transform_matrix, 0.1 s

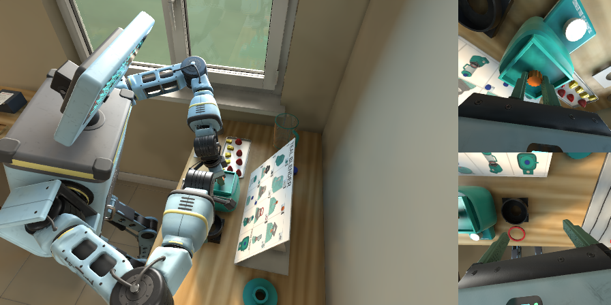R 399 -166 197, 0 0 -100, 0 -100 0, 110. L 455 61 122, 22 6 -97, -28 96 0, 29. Base. Camera 447 -607 1005, 4 68 -74, 100 -5 1
right matrix: 1.000 -0.001 0.002 0.399 -0.001 -1.000 0.000 -0.166 0.002 0.000 -1.000 0.197; gripper: 0.110
left matrix: -0.936 -0.277 0.219 0.455 -0.270 0.961 0.061 0.061 -0.227 -0.002 -0.974 0.122; gripper: 0.029
base: 0.000 0.000 0.000

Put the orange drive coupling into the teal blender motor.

right matrix: 1.000 -0.001 0.001 0.400 -0.001 -1.000 0.000 -0.166 0.001 0.000 -1.000 0.197
left matrix: -0.938 -0.276 0.208 0.455 -0.270 0.961 0.058 0.061 -0.216 -0.001 -0.976 0.116; gripper: 0.015
